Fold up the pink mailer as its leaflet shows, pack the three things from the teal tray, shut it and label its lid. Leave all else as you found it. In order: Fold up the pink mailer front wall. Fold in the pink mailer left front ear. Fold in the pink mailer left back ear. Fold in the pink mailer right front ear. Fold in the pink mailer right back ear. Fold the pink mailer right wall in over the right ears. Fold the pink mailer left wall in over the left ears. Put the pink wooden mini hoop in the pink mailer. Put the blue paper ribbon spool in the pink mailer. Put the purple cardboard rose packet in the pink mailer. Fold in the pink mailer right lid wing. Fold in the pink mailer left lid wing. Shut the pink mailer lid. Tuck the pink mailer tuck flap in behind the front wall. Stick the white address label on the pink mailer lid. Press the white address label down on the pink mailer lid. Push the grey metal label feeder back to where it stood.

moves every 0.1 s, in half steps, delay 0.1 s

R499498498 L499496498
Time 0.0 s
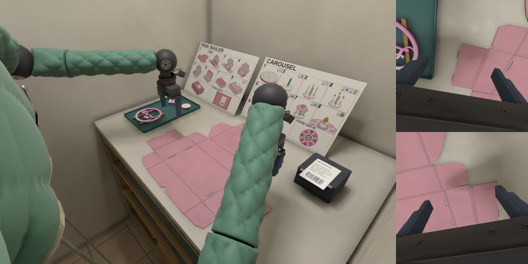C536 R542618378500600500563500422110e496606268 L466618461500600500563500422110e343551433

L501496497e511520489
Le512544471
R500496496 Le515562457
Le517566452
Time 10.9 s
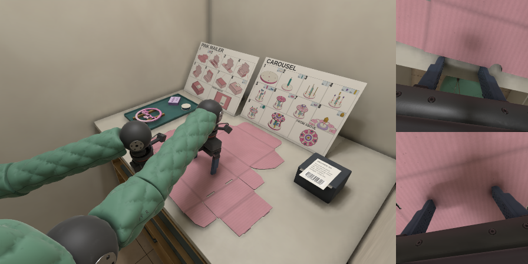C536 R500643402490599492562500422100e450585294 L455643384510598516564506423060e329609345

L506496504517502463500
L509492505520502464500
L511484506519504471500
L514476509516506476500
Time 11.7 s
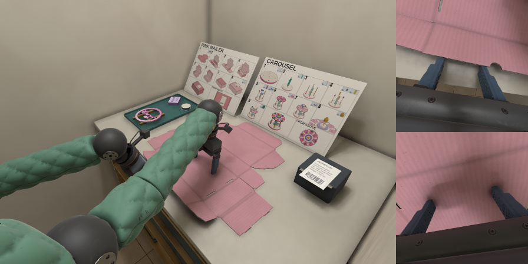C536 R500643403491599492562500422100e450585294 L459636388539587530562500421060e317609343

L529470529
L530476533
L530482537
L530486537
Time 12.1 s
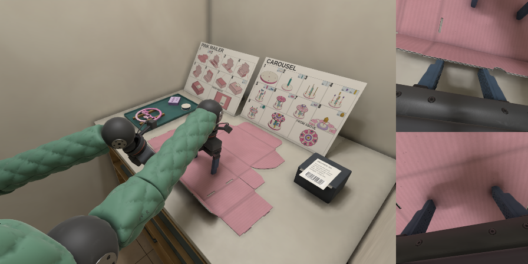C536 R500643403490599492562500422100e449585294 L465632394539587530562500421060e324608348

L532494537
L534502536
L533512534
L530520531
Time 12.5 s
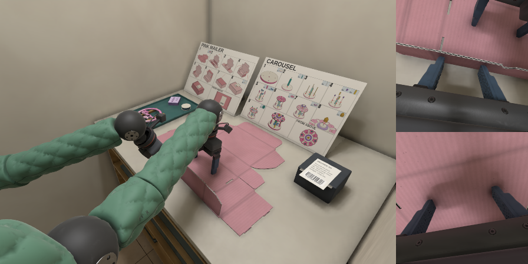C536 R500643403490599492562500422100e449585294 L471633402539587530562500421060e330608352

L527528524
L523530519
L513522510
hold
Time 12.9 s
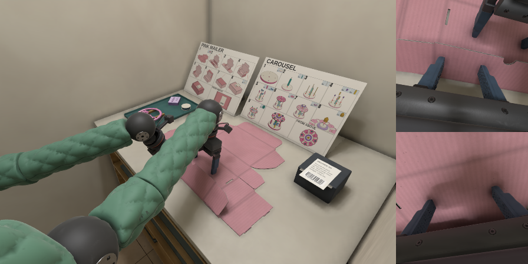C536 R500643403491599493562500422100e449585294 L475637406539587531562500421060e334607354

hold
hold
hold
hold
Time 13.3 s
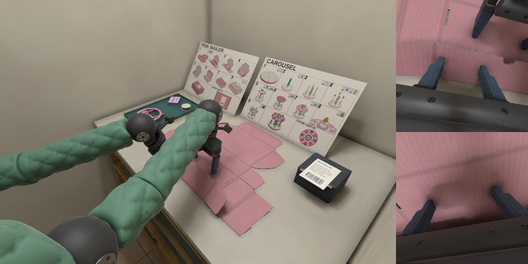C536 R500643403491599493562500422100e449585294 L475637406540586531562500421060e334607354

hold
hold
hold
hold
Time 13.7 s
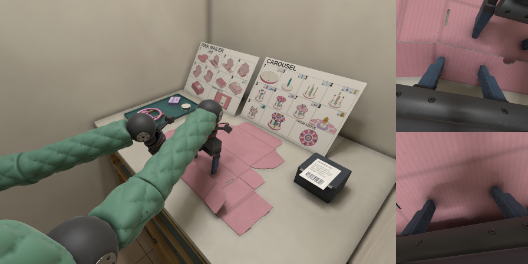C536 R500643403491599493562500422100e449585294 L476637406540586531562500421060e334607354

R494520490497498503460 L483484490490500513500
R496514491 L461464477482500525500
L445462464477500529500
R496514491499498503500 L434474460479500528500
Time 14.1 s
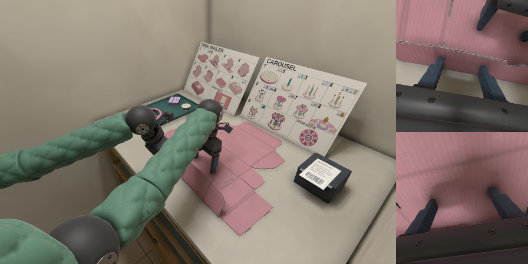C536 R500643403490599492562500422067e449585294 L469632402528594522562500421060e335607355

L422488484482500525500
L416500523486500519500
L416506555490500513500
L426508573493500509500
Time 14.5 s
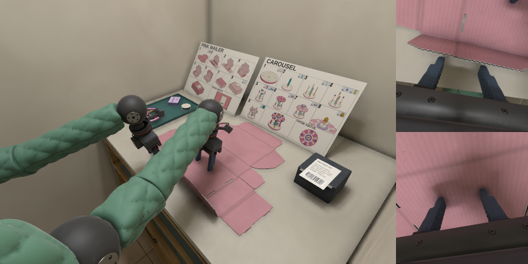C536 R500643403490599492563500422060e449585294 L453632406515598512562500421060e328606359

L438506581494500507500
L451504582496500506500
L494496567
L538490552
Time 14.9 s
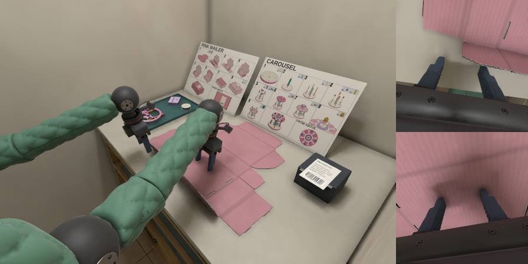C536 R500643403490599492563500422060e449585293 L444633422511599508561499421060e325603367

L569490526
L577496504
L574506481
L565518468
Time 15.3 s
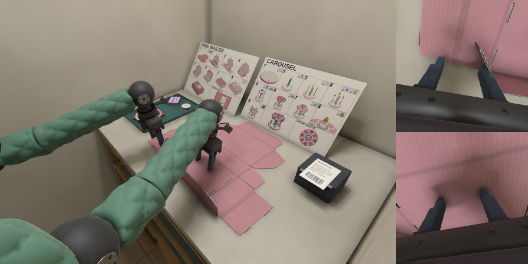C536 R500643403490599492563500422060e449585293 L458633425511599508562500421060e339602371

L556528452
L539536441
L520530436
L500522442
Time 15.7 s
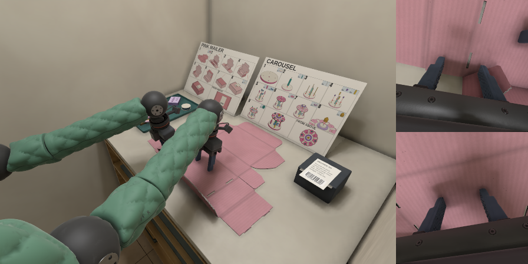C536 R500643403490599492563500422060e449586293 L467639416511599508561500421060e345603367

L495512461
L498504484
hold
hold
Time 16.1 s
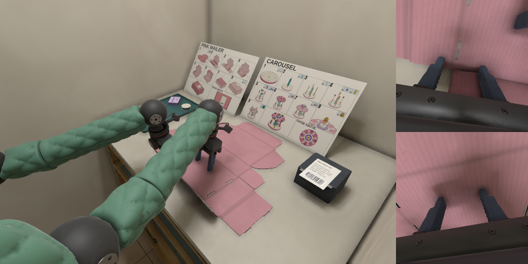C536 R500643402490599492563500422060e449585293 L467641410511599509562500421060e343605362

hold
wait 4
L500498504
L500496539
R498510490500500500500 L499494578
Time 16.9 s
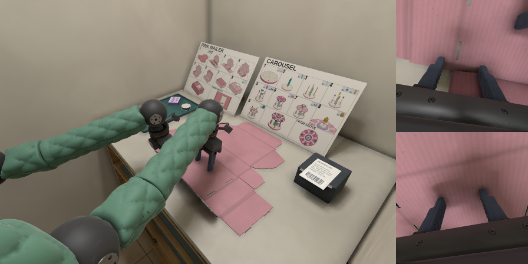C536 R500643402490599492563500422060e449585293 L467641411511599508562500421060e344604364

R507492480504500494500 L486490594
R518476469510500487500 L480490584497502503500
R530474458518502480500 L511492571495506504500
R533486452520502475500 L557496557491508506500
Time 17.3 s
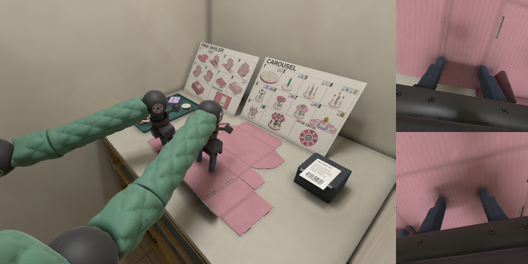C536 R503641399496600497563500422060e448591284 L465640430510599507561499420060e347600374

R536504451520502475500 L582500553491508506500
R532514461517500478500 L587500556491508506500
R519526477510500487500 L585502556491510506500
R506530493 L575502554491508506500
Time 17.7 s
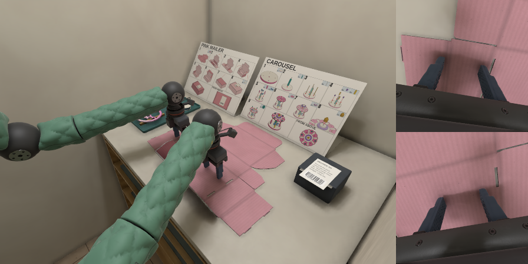C536 R510643390512599510562500422060e446597271 L481641442506600499556496417060e369591385

R500522500 L548498535494506502500
R499522498 L515498511
R497522499502500499500 L500500500
hold
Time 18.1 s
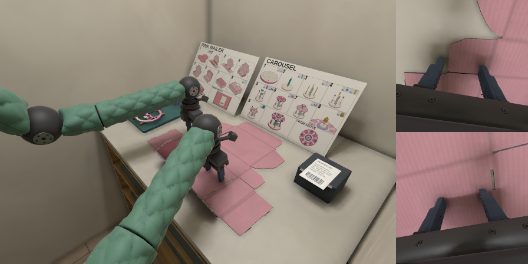C536 R510643390513599510562500421060e446597271 L490642448504600495553494415060e377586388

hold
hold
hold
L502506495
L503514492
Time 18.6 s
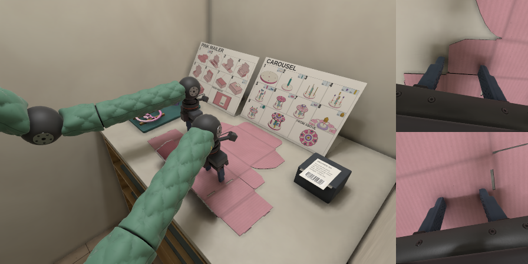C536 R510643390514598511562500421060e446597271 L490642448504600496553494415060e378586388

L505510491
L505502491
R499522498 L506500489
L508500488
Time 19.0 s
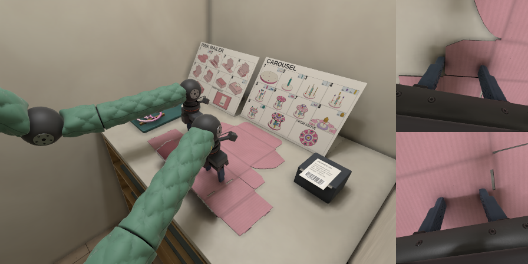C536 R510643390514599511562500421060e447597271 L491644447504600496553495415061e378586387

hold
L506500489497500499500
hold
L506498489499500496500
L506498489504502488500
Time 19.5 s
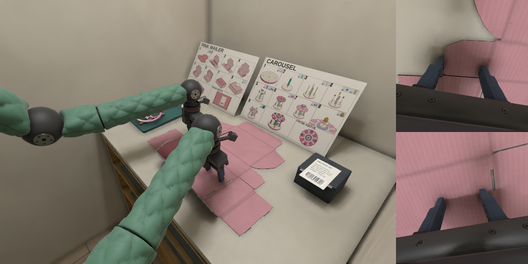C536 R510643390513599511562500421060e447597271 L491644447503600497554495416061e378586387

L504496490511502478500
L502496488515502473500
L502496488513498473500
L506496489508486482500
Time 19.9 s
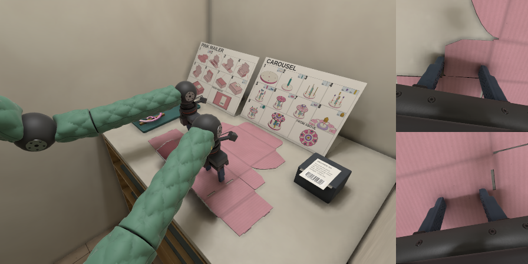C536 R510643390513599511562500421060e447597271 L491643447518598506552496415061e369592383

L509498490499474492500
L509498490496480495500
L506498489495492498500
L504492490489500494500
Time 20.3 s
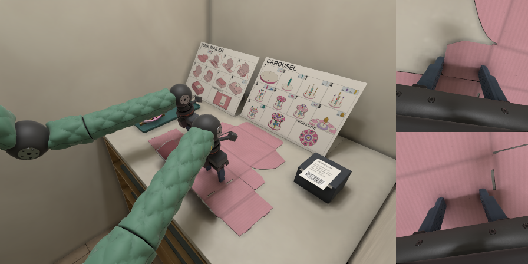C536 R510643390513599511562500421060e447597271 L492643447523597511563494422061e369593380

L503486490480502488500
L502480488473506487500
L504476488471508488500
L506472487474508493500
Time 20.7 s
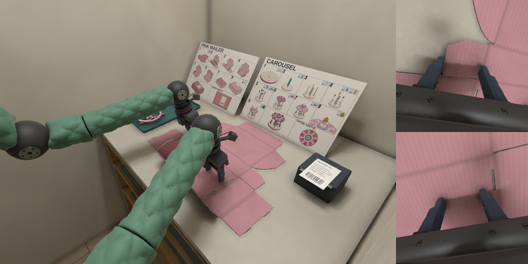C536 R510643390514599511562500421060e447597271 L492640447529596497560480423061e369593381

L509468484479508496500
L513464478487508499500
L516464474492506501500
L522464468493504505500
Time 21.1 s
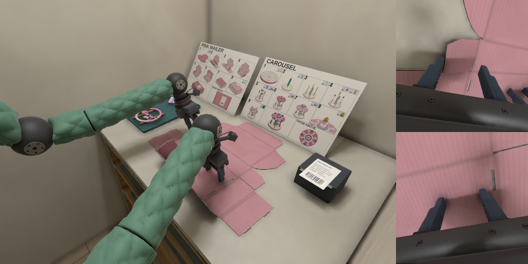C536 R510643390514598511562500421060e447597271 L493633446530594485556470423061e372591383

L526466464494502507500
L532472457499500507500
L532482455505500507500
R499522496500500500500 L533494454507500506500
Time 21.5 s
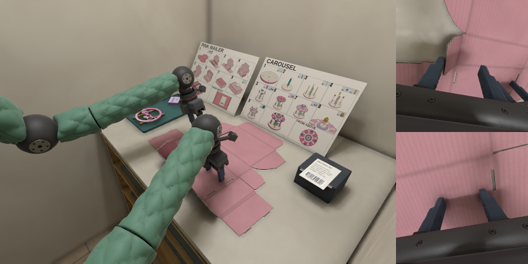C536 R510643390514598511562500421060e446597271 L499628438525595484557472423060e378590381

L534502456507498506500
L533510454507498506500
L530516458507500506500
L526524464506500504500
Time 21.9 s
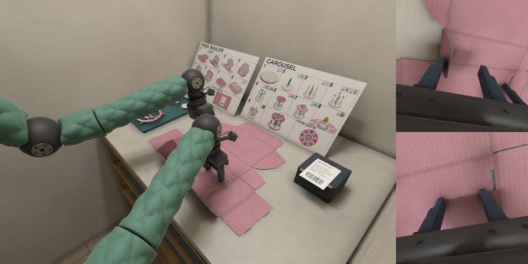C536 R510643390514598511562500421060e446597271 L505629429521597489559478422060e382589378

L524528469508500503500
L518534475509498505500
L513536480507498506500
L511532485
